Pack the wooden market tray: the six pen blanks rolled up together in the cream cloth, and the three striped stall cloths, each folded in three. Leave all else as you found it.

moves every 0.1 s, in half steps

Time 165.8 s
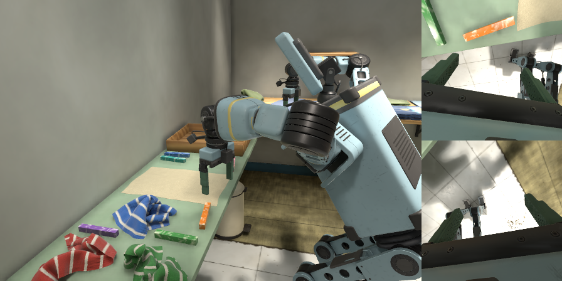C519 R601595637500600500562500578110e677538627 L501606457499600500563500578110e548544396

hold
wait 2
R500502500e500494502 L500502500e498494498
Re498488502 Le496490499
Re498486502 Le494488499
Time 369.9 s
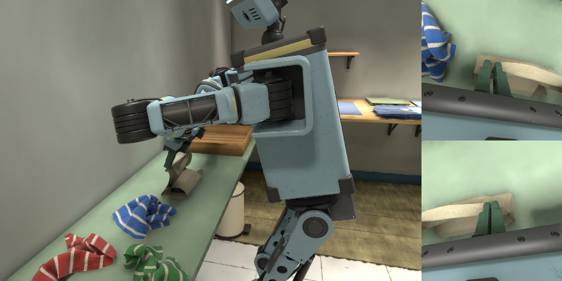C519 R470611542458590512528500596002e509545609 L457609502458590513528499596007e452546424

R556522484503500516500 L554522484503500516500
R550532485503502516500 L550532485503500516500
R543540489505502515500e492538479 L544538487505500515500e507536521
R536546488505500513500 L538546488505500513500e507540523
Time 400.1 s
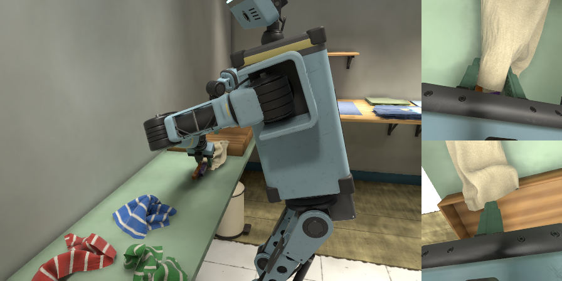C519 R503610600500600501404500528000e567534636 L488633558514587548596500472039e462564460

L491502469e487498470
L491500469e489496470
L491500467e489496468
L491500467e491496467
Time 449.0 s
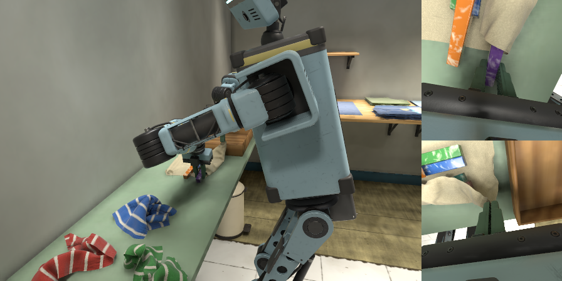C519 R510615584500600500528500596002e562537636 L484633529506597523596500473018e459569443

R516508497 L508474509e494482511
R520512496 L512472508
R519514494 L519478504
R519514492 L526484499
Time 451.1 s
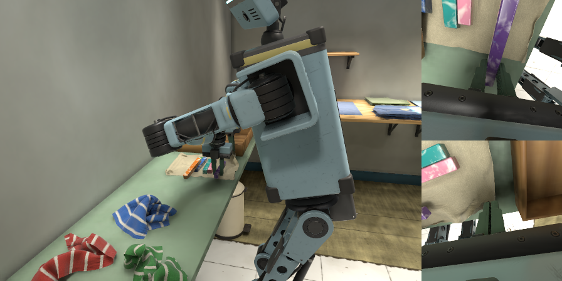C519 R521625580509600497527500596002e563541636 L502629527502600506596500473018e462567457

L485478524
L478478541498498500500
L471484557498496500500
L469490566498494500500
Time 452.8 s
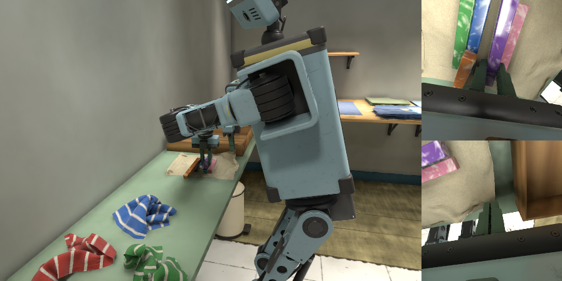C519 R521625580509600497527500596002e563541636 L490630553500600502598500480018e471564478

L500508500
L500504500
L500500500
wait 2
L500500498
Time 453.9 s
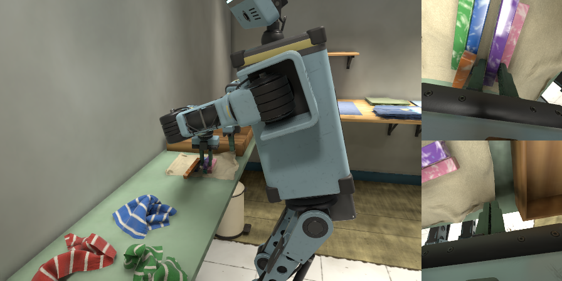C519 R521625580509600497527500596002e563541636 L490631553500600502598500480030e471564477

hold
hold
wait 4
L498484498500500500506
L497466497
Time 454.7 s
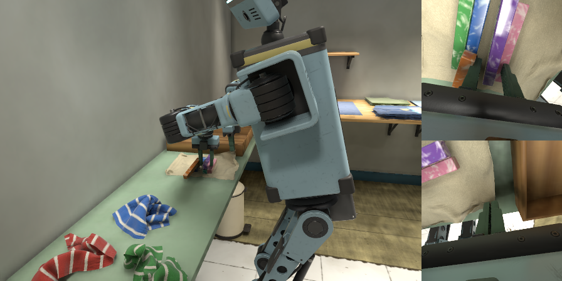C519 R521625580509600497527500596002e563541636 L490629552500600502598500480040e471564477

L490454492502502500500
L483452487504506499500
L468468476509512496500
L456488468515518493500
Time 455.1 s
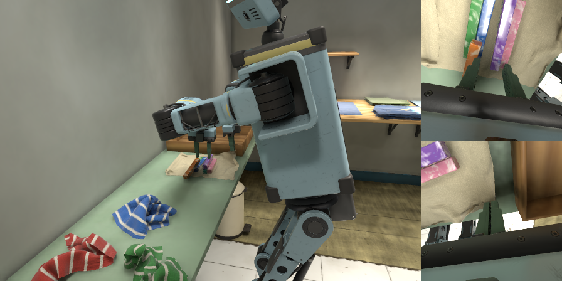C519 R521625580509600497527500596002e563541636 L486620549502600506597500475040e466560471

L447498464519520494500
L447500464519520494500
L459502472513516495500
L473502481509512496500
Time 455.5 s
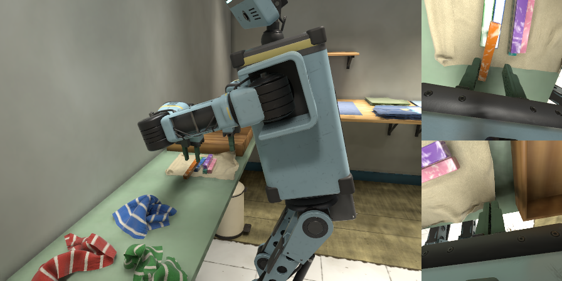C519 R521625580509600497527500596002e563541636 L475620542508598518592500462040e459562456

L488500490
L495500497502502500500
hold
L500500500
L500502500
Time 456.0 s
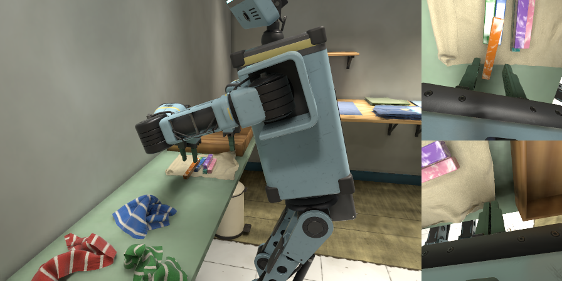C519 R521625580509600497527500596002e563541636 L473620541509597521591500459040e459562453

L500508500
L500518502500498500500
L499528504
L499536506500498500500e506510507
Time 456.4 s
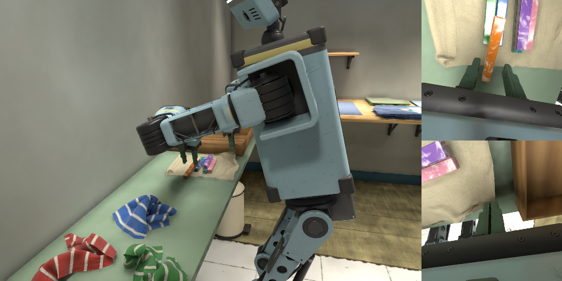C519 R521625580509600497527500596002e563541636 L473624541509597521592500460040e459564453

L499538506500498500500
L499536504500498500500
L498528502500498500500
L498520502
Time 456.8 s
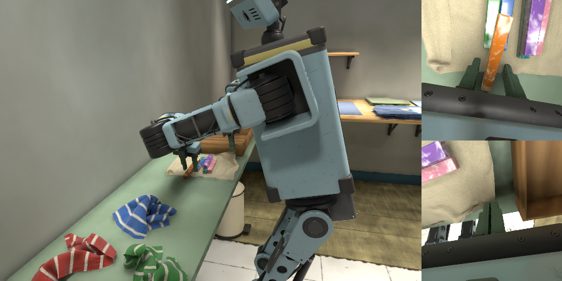C519 R521625580509600497527500596002e563541636 L473631542509597521592500461040e461567455

hold
hold
L500500500
hold
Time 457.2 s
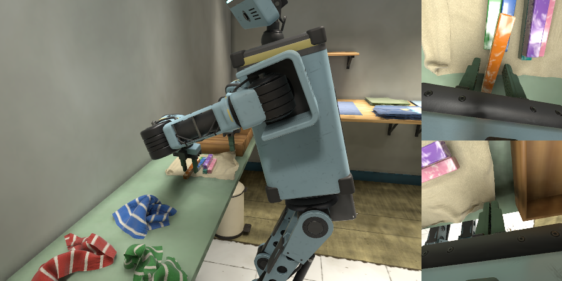C519 R521625580509600497527500596002e563541636 L473632542509597521592500461040e461567455

L500500500500500500460
hold
hold
hold
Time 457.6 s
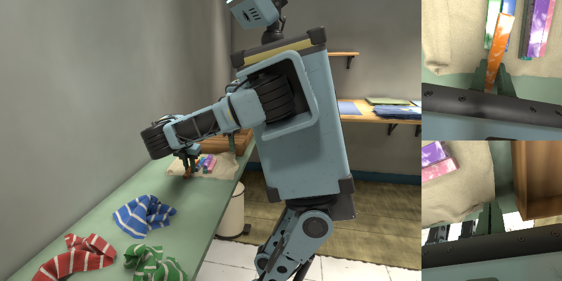C519 R521625580509600497527500596002e563541636 L473632542509597521592500461018e461567455

hold
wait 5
L500490502495498503500
L503480505489496504500
L507476515487496505500
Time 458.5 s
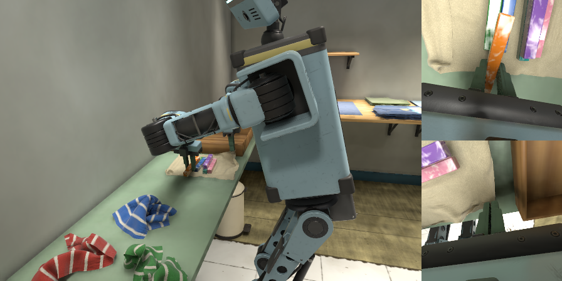C519 R521625580509600497527500596002e563541636 L473630543506599516593500463018e462566458

L511478522485494505500
L513484530487494505500
L516492536489494504500
L519496539491494504500
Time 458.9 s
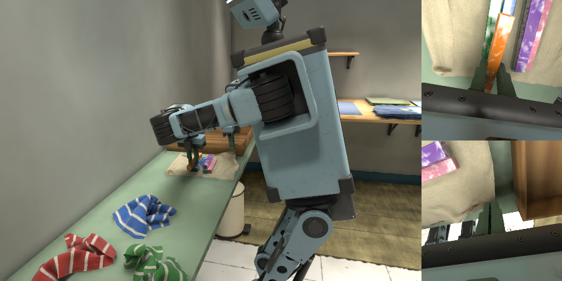C519 R521625580509600497527500596002e563541636 L477627550503600506594500467018e465562469

L519498541493494504500
L517502539493496504500
L516506536495496503500
L514508528
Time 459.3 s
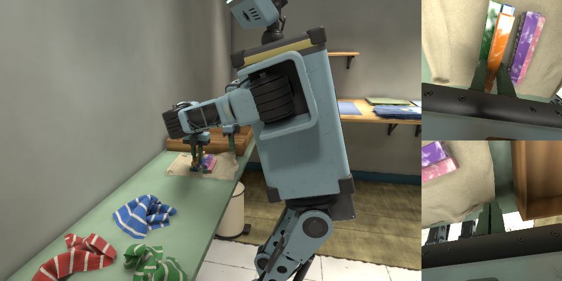C519 R521625580509600497527500596002e563541636 L480628558500600501596500470018e473562481

L510510518
L504506509500500500500
hold
L500500500
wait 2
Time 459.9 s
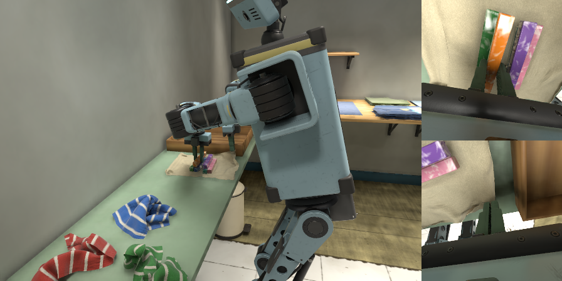C519 R521625580509600497527500596002e563541636 L481629560500600501596500471018e475562484

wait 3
L500500500500500500510
L500500500500500500508
hold
hold
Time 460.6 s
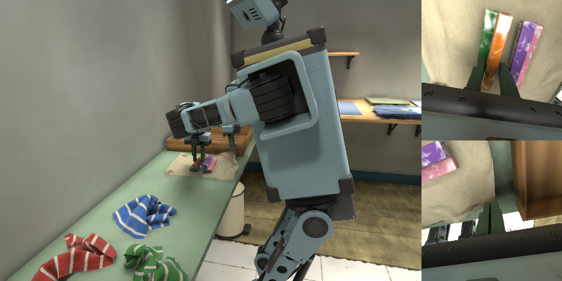C519 R521625580509600497527500596002e563541636 L481629560500600501596500471026e475562484

hold
hold
hold
hold
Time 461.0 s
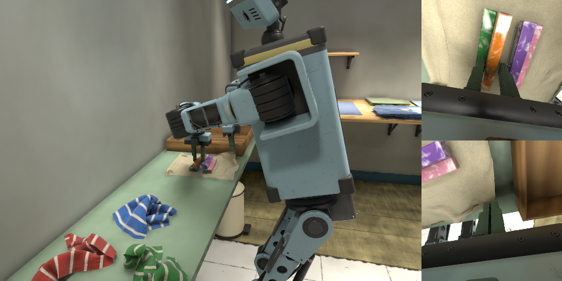C519 R521625580509600497527500596002e563541636 L481629560500600501596500471026e475562484

hold
hold
L500490500
L500478500
L500468498
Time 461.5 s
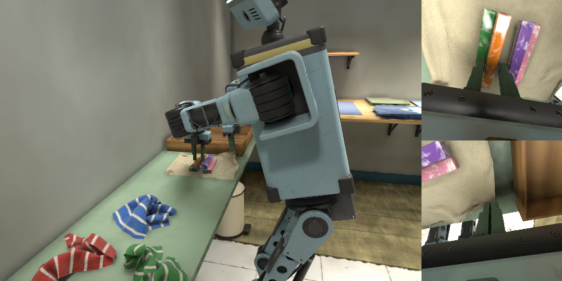C519 R521625580509600497527500596002e563541636 L481627560500600501596500471026e475561484

L502464498e489476498
L506466499504500499500
L510474498512498498500
L516484497517496494500
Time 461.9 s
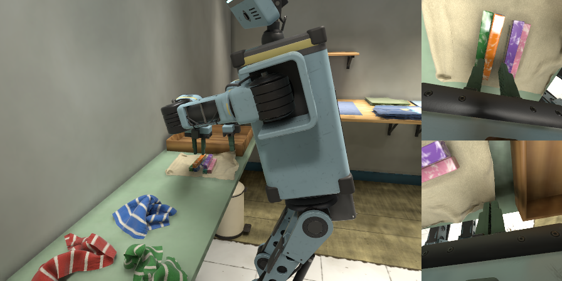C519 R521625580509600497527500596002e563541636 L482619560501600505596501471026e471558481

L518490496521496493500
L518494498519496494500
L514496499515498495500
hold
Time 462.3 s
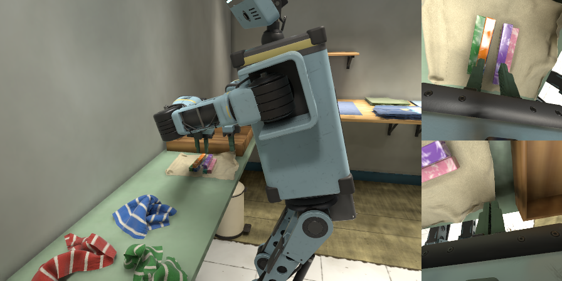C519 R521625580509600497527500596002e563541636 L486618559505598519596501474026e467561474

hold
hold
hold
L500508500503500497540
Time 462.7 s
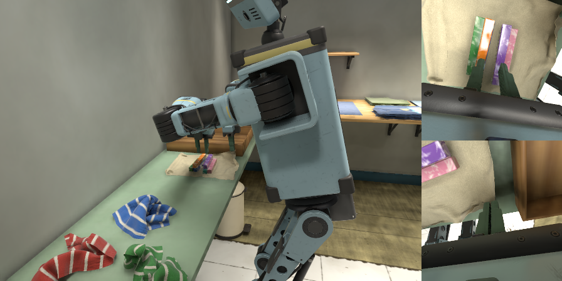C519 R521625580509600497527500596002e563541636 L486618559505598520596500474026e467561473

L500518500507500496540
L500520500510500498540
L500520500510500498540
L500518500507500496540
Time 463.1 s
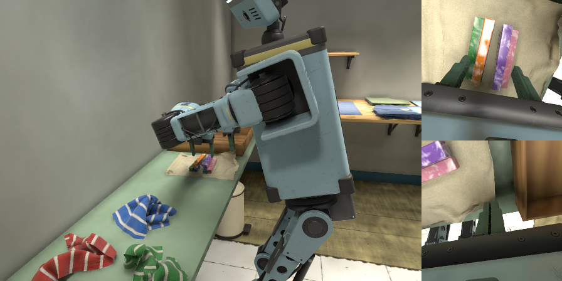C519 R521625580509600497527500596002e563541636 L486622559507596527596500474081e467565470

L500518500507500496536
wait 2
L500500500
hold
L500502500
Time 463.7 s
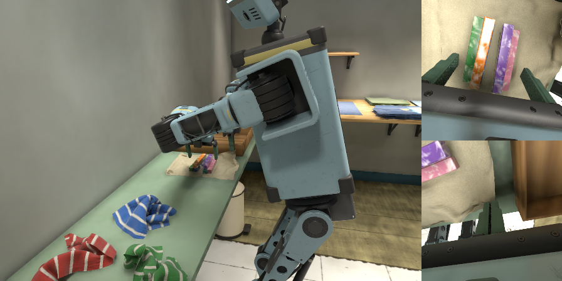C519 R521625580509600497527500596002e563541636 L486624559509595529596500474110e467567468

L500514500
L500526502
L500530502
L502530502
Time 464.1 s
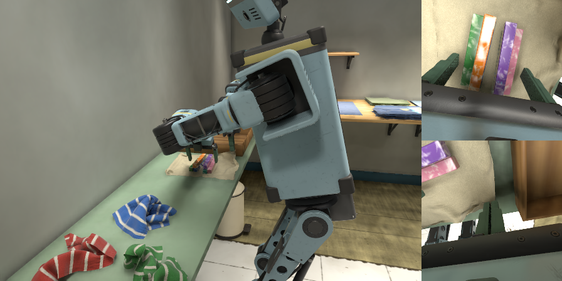C519 R521625580509600497527500596002e563541636 L486629560509595529596499474110e468569468

L500530502
L500528502
L500518500
hold
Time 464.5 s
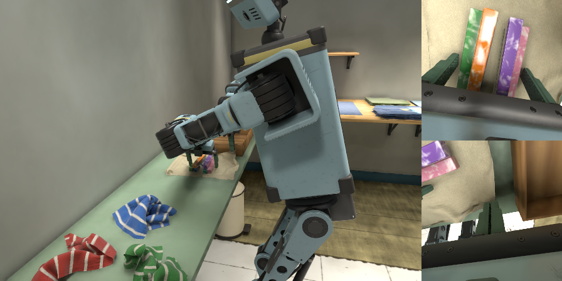C519 R521625580509600497527500596002e563541636 L486634560509595529596499474110e470572468

hold
hold
L500500500502500500460
L500500500502500500460e496494499
L500500500500500500460
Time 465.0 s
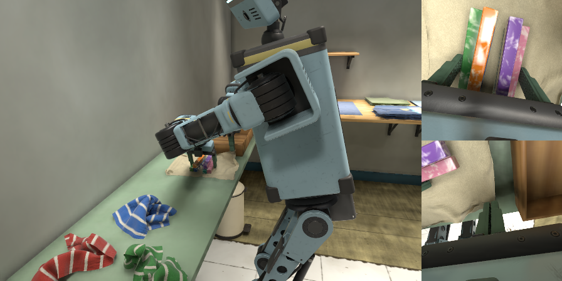C519 R521625580509600497527500596002e563541636 L486635560509595530596500474089e469572468

L500500500500500500460
L500500500500498500460
L500500500500498500460
L500500500500500500460
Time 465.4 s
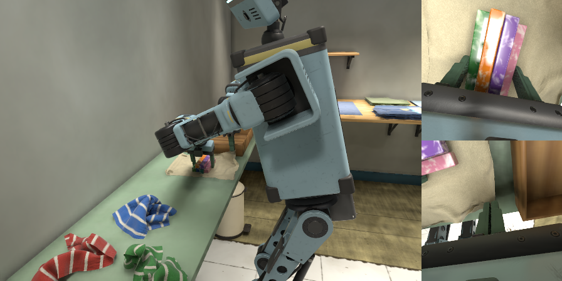C519 R521625580509600497527500596002e563541636 L486634560508595530597500474074e469571468

hold
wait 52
L500498502
L501496504
L502494510
